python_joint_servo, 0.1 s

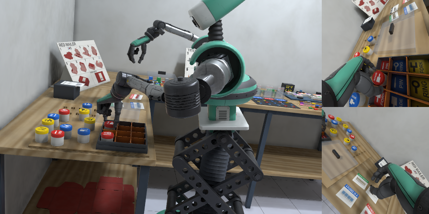R joints 83 101 -57 125 101 -65 2, 417 -341 1044, 1 0 -100, 91 41 1, 16, tips 15 31 124, 24 62 125, 6 62 125, -10 40 66, -22 39 59. L joints 73 73 -77 131 65 -50 18, 423 146 866, 1 0 -100, -72 70 -1, 36, tips 15 -11 124, 15 -82 125, 6 -43 73, -10 -41 64, -22 -40 57. Torso joints 220. Camera 169 1317 1298, 5 -96 -28, -99 -9 13
right.servo_j([1.454, 1.768, -0.997, 2.185, 1.770, -1.133, 0.032])
right.gripper.move(0.016)
right.move_thumb(0.015, 0.031, 0.124)
right.move_index(0.024, 0.062, 0.125)
right.move_middle(0.006, 0.062, 0.125)
right.move_ring(-0.010, 0.040, 0.066)
right.move_little(-0.022, 0.039, 0.059)
left.servo_j([1.269, 1.269, -1.350, 2.287, 1.134, -0.867, 0.317])
left.gripper.move(0.036)
left.move_thumb(0.015, -0.011, 0.124)
left.move_index(0.015, -0.082, 0.125)
left.move_middle(0.006, -0.043, 0.073)
left.move_ring(-0.010, -0.041, 0.064)
left.move_little(-0.022, -0.040, 0.057)
torso.move(0.220)

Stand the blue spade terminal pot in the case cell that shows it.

right.move_thumb(0.015, 0.032, 0.124)
right.move_middle(0.006, 0.061, 0.125)
right.move_little(-0.021, 0.039, 0.059)
left.servo_j([1.300, 1.281, -1.320, 2.295, 1.206, -0.898, 0.280])
left.gripper.move(0.037)
left.move_ring(-0.010, -0.041, 0.066)
left.move_little(-0.021, -0.039, 0.059)
